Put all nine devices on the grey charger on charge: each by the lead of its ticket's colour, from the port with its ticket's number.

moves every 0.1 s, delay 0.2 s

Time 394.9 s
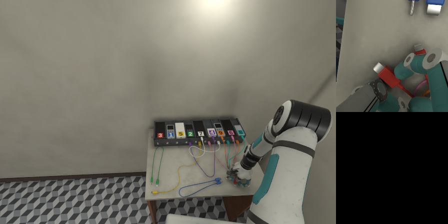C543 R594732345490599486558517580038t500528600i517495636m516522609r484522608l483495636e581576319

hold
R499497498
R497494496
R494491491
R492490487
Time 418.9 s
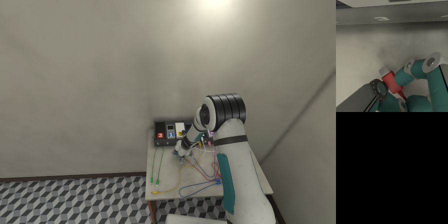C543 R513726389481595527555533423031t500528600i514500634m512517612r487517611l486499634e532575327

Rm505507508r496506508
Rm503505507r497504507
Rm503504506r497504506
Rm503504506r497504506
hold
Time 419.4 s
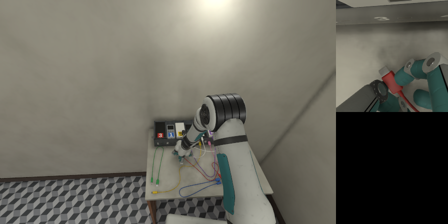C543 R513726389481595527555533423049t500528600i514500634m521529625r480528624l486499634e532575327

hold
R501497499m501502503r499502503
R501495499m501502503r499502503
Rt500500499m502502503r499502503
Rm502502503r498502503
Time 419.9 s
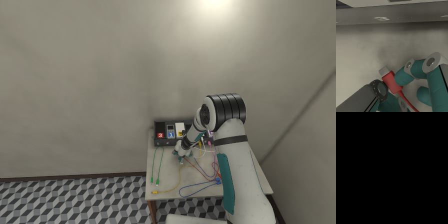C543 R513725390481595527555533423055t500528600i514500634m523532630r477532629l486499634e532575327

Rm502502503
Rm502502502r498502503
R500499498m497497502r503497502
Rt500500501m497497502r503497502
Rr503497502
R501499499m498496502r502496502
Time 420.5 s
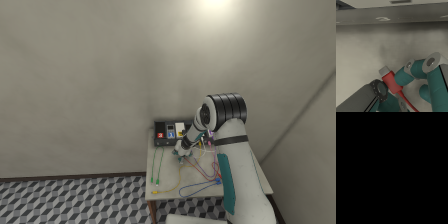C543 R513725389481595526555533423059t500528599i514500634m525535635r475534634l486499634e532574327

Rm498496502r502496502
Rm498496502r502496502
Rm497496501r503496502
Rm496495500r503496501
Rm496495500r504495500
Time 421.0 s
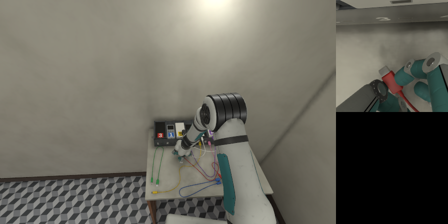C543 R513725389481595527555533423051t500528600i514500634m522530638r479529638l486499634e532574327

hold
hold
Rm497496501r503496501
Rr503496501
Rm495494497r504494498
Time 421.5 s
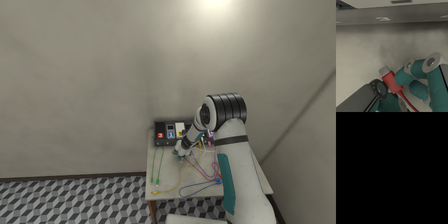C543 R513725389481595527555533423042t500528600i514500634m518524638r483524638l486499634e532574327

Rt500500499m495493496r505493496
Rm495493496r505493496
Rm496494497r505494496
Rm495494497r505494496
Ri495502497r505494496
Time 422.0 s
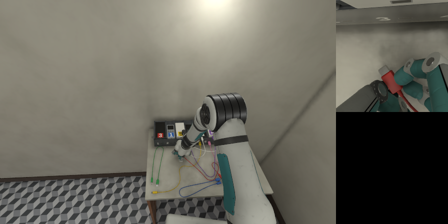C543 R513725389481595526555533423031t500528599i514499634m513518637r487517636l486499634e532574327

hold
hold
hold
R502496500500504500500
R504493501501509499500
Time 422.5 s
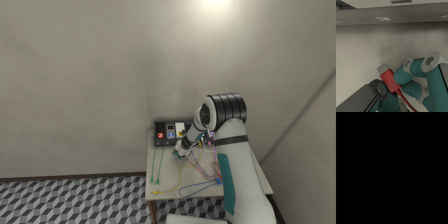C543 R513725389481595527555533423028t500528599i514498634m512515636r488514636l486498634e532574327

R505494503502514499500
R505497505502517499500
R504499506500517501500
R504500507500516503500
R504500506503515500500
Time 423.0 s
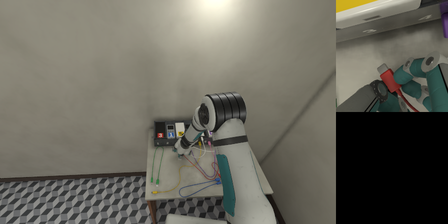C543 R515723392489594532534534412028t500528599i514498634m512515636r488514636l486498634e531573326

R504500505506515498500
R502500505506515500500
R501501507506515503500
R501501508506513504500
R501501507505510504500
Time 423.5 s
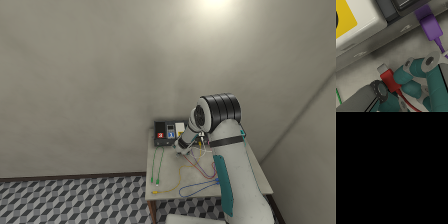C543 R517723397498591542507542409028t500528599i514498634m512515636r488514636l486498634e528575326

hold
R501499500501502501500
R501499499
hold
hold
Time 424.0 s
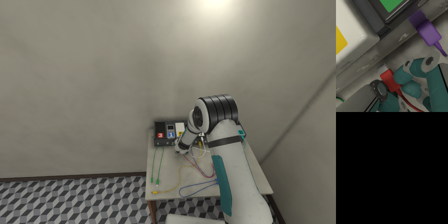C543 R517724399499589546497546411028t500528599i514498634m512515636r488514636l486498634e527576327

R501499503
R501499506
R501499506
R501499504
R501499502
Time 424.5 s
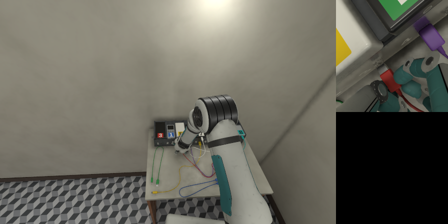C543 R517724401499589546497546411028t500528599i514498634m512515636r488514636l486498634e527577328

R501499502
hold
hold
hold
R501498500501500499500t500500501
R500498501502500499500
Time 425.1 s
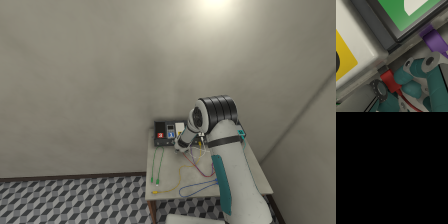C543 R517724403499589546497546411029t500528599i514498634m513516636r488514636l486498634e527578328

R500498503503500500500
R500498504503500501500
R501497505503500501500
R501497506
R500497507
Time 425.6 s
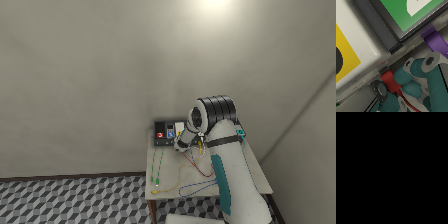C543 R517724404499587549497549413029t500528600i514499634m513516637r487515636l486499634e527578328

R500496508
R500496508
R500497508
Rt500498502
Rt500497502
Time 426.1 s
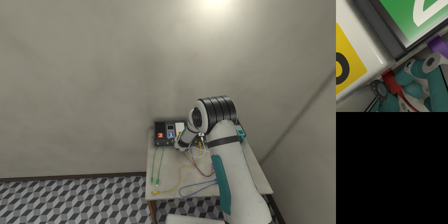C543 R517723406499587549497549413031t500529599i514500634m513518637r487515636l486500634e527578329

Rt500495501
Rt500493503
R501497506t500497502
R501498503t500497502i496500498m497497498r503498498
R501498500t500498504
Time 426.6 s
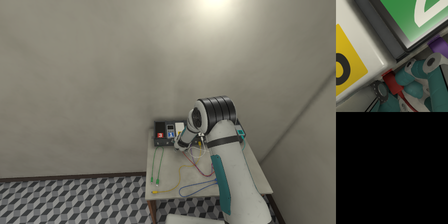C543 R516723406499587550497550413029t500527594i515500634m514517637r488514635l486500633e527579329

Rt500497506
Rt500498509i496501498m496497498
R502498501
hold
hold
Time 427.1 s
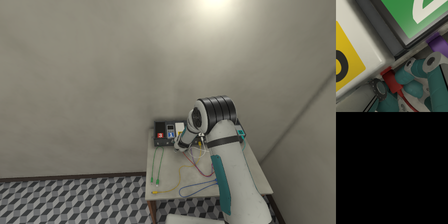C543 R516723405499586550497550414029t500527597i515499635m514517637r488514635l487499633e527578329

Rt500501498i502499500m501502500r499502500l498499500
hold
Rt500501498m503504502l498499500
R501499500t500499499i504498503m503504502r498504503l496498503
Rt500498501i504497503m502505502r498505503l496496503
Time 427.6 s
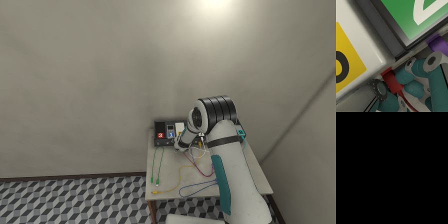C543 R517723405499587550497550413032t500528598i517499635m515519637r486515635l485499633e527578328

Ri504497503m502505502l497495503
Rt500497504i504497503m502505502r498505502l497495503
Rt500498505i504498502m503504502r497504502l496495503
Rt500499506i505498502m503504502r497504502
Rt500499500i505498502m503504502r497504502
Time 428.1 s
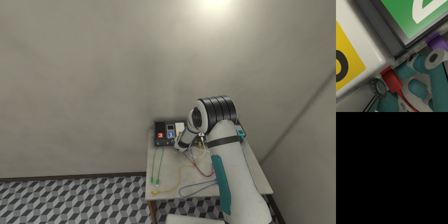C543 R517723405499587550497550413039t500527598i521496638m518524640r484520638l483497635e527578329

Rt500500499i505498502m503504502r497504502
Ri505498502m503504502r497504502
R501497501t500502498i521493506m513518503r487518505l482490508
R501494497t500502496i521493505m513518503r487518504l482489508
R501490493i521492505m514518502r487518503l482488508
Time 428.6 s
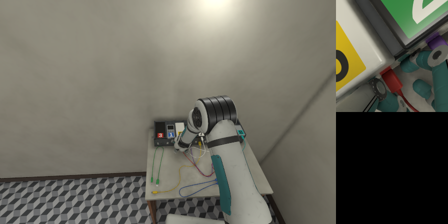C543 R517723405499587550497550413049t500527599i528493641m523531643r480526642l482497636e527578328

R502483489501500500500t500501501i521490502m514519499r487519501l482486506
R502476486t500500504i521490500m514519498r487519499l481487504
R502470483i522492499m512517497r487518498l479491503
R502467483i522493497m507511499r489515497l477496501
R502470486i515496498m503505501r494509500l476497499
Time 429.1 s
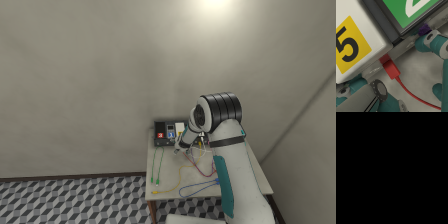C543 R517717400499586551498551414093t500529598i557482647m542557646r461552646l459482646e528571324

R501477490i509497500m501502502r498504501l479497498
R501487495r499502502l486497499
Ri502499502l491498500
Ri501499501l494498501
Rl495499500
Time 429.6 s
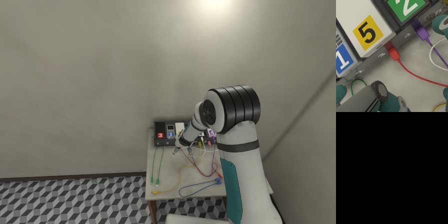C543 R517703395499586550498550414114t500528600i579475645m550568646r451567645l427476646e529560315

Rt500497514i482505499m489486500r511486500l515505499
Rt500481539i455515481m472462482r528462482l544514481
Rt500472544i449516465m469457465r531457465l550516464
hold
hold
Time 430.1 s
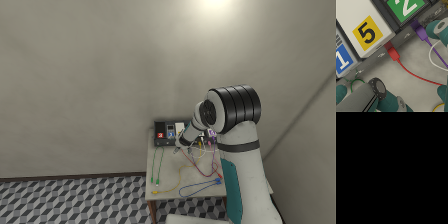C543 R517703395499586550498550414067t500520626i550484640m531543641r469543640l450484640e529560314

Rl503501493
Ri499501495m499499495r501499495l501501496
hold
hold
Rt500506494i492503503l508502503
Rt500520480i492503503l508502503
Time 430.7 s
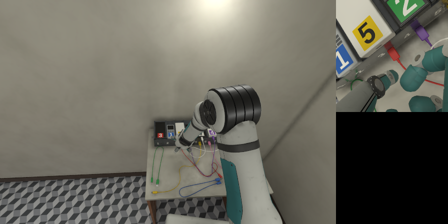C543 R517703395499586550498550414020t500500647i526492609m516522609r484522608l474492609e529560315

Rt500520479i502499507l498499507
Rt500516478i507497508l493498508
Rt500510480i509497509l492497509
Rt500507480i506498507l495498507
Rt500504481i504499507l496499507
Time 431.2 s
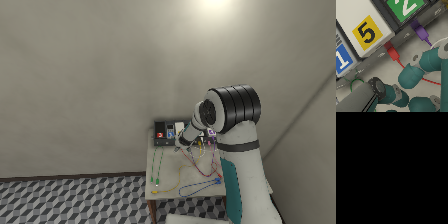C543 R517703395499586550498550414036t500524619i527491619m516522608r484522608l473491619e529560314

Ri503499506l496499506
Ri503499506l496499506
Ri504499506l496499506
Ri504499506l496499506
Ri505499506l495498506
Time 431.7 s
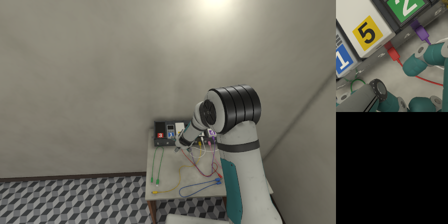C543 R517703395499586550498550414039t500528600i533489628m516522608r484522608l467489628e529560314

R500499498500499500500i505498505l495498505
R498497494499494498500i505498505l495498505
R495495490498488496500i505498505l495498505
R490498485496481494500i505498505l495498505
R488504481495476492500i506498504l494498504
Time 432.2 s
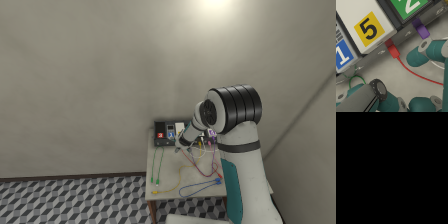C543 R516702393497587549507549413039t500528600i540487637m516522608r484522608l460487637e529559313

R488506481497476491500i506498504l494498504
R489505483498477491500i506498504l494498504
R491504485495477494500i506498504l494498504
R492504486492478497500i506498503l494498503
R493504487494478496500i506498503l493498503
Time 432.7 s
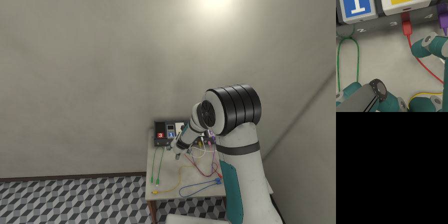C543 R509705384491592539551538423039t500528600i549484643m516522608r484522608l451484643e528558312

R492504487498476494500i505498502
R491504485498473494500
R490505484497471494500
R489505484497467494500
R488506482496463494500
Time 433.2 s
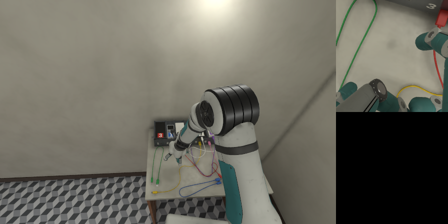C543 R503708376485596526585525455039t500528600i555482646m516522608r484522608l444482646e526559313

R487506481496461494500
R487506482497460495500
R487506482496460496500
R488507481496460497500
R487507481496460498500
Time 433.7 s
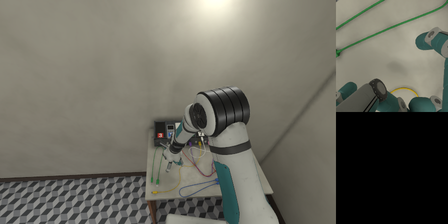C543 R496712366484598507596514524039t500528600i556482646m516522608r484522608l444482646e522562314

R486507480496460498500
R486507481496460499500
R486508479495460499500
R484509478495460500500
R484511477495462500500
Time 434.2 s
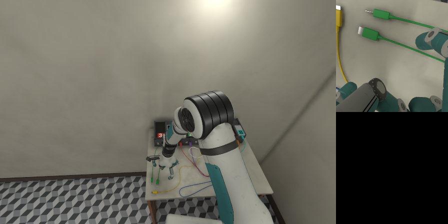C543 R489717356488599489559515579039t500528600i556482646m516522608r484522608l444482646e517565316

R488513483495470500500
R493513489496480500500
R498508495498490501500
hold
hold
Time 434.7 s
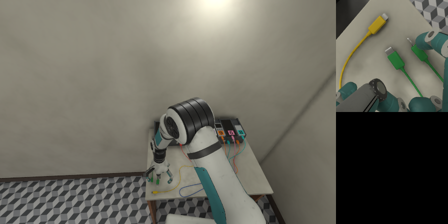C543 R482723347498597477508523597039t500528600i556482646m516522608r484522608l444482646e508573318

hold
Rt500500501
Rt500500499
hold
Rt500500499
Rt500500501
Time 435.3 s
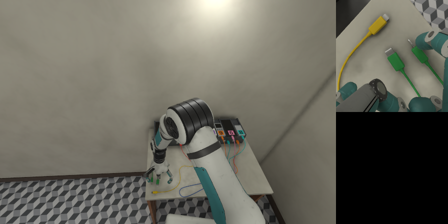C543 R482724347498597477507523597039t500528599i556482646m516522608r484522608l444482646e508573318

hold
Ri497501500l503501500
Ri499501501l501501501
Ri499501501
Rt500500499i496502500l504501500
Ri496501500l504501500
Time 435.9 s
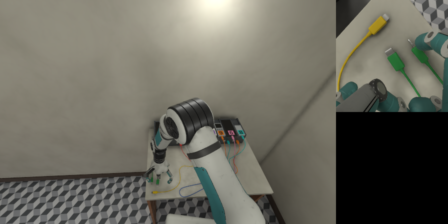C543 R482724347498597477508523597039t500528600i555482647m516522608r484522608l445482647e508573318

Rt500501500i496501500
Rt500500501i496501500l504501500
Ri496501500l504501500
Rt500500501
Ri496501500l504501500
Rt500500499l504501500
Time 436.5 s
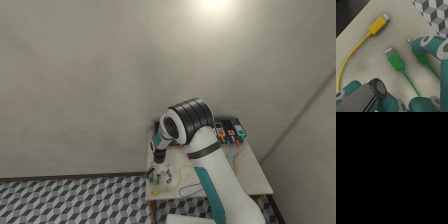C543 R482724347498597477508523597039t500528601i548484647m516522608r484522608l452484647e508573318

Rt500500499i496501499
Ri496501499l504501499
Ri493503499l507503499
R501503499i493503499l507503499
R501507499501501499500t500500502i493503498l507503498
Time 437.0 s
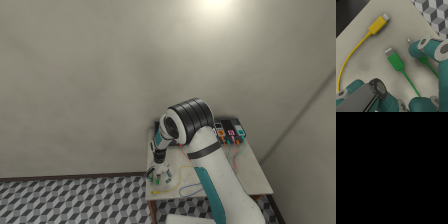C543 R482724347498597477508523597039t500528600i543486646m516522608r484522608l457486646e508573318

R501508499501502499500i493502498l507502498
R500508498t500500499i493502498l507502498
R501508498t500500499i493502498l507502498
R501507499500501500500i493502498l507502498
R501504500i493502498l507502498
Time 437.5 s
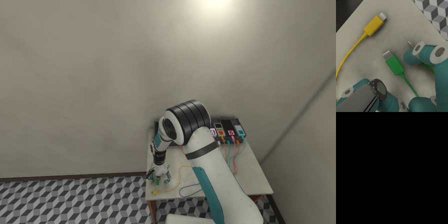C543 R482728347498597478509522597039t500528601i533489644m516522608r484522608l466489644e507576319

R501502499i494502497l506502497
R501502499i494502497l506502497
R501503499i494502497l506502497
R500503499i494502497l506502497
R500503499i494502497l506502497
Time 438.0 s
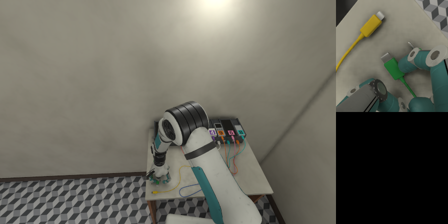C543 R482730347498597478510522597039t500528600i524492640m516522608r484522608l475492640e506578320

R501503499i494502497l506502497
R501503499i494502496l506502497
Ri495503496l505503496
Ri495503496l505503496
Ri495503496l505504496
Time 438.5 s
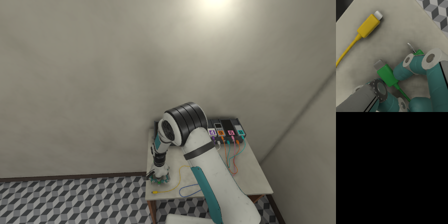C543 R482732347498597478510522597039t500528600i516494635m516522608r484522608l484494635e506579321

Ri495502496l505503496
hold
R501498499
R502496499l505500497
R503493498
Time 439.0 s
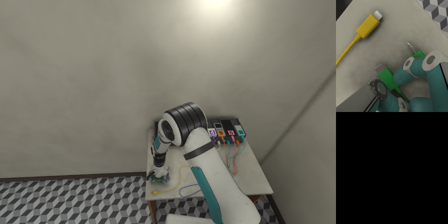C543 R482732347498597478510522597039t500528600i514498633m516522608r484522608l485498633e506580321

R504490497
R505488496
R507486495
R506487496
R504493497
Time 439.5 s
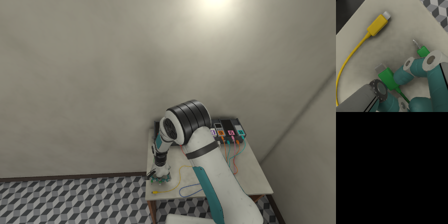C543 R484728346498597478510522597039t500528600i514498633m516522608r484522608l486498633e507576320

hold
hold
Rm496495502r504495502
Rm495493503r505493503
Rm500499506r500500506
Rm506508509r494508509
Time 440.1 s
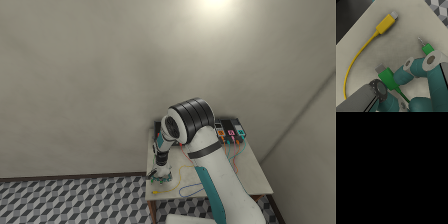C543 R485725345498597478510522597036t500528600i514498633m515520610r485520609l486498633e509573318

Rm507510509r493510509
Rm506509508r494508508
Rm504505507r496505507
Rm503504506r497504506
Rm502503506r498503506
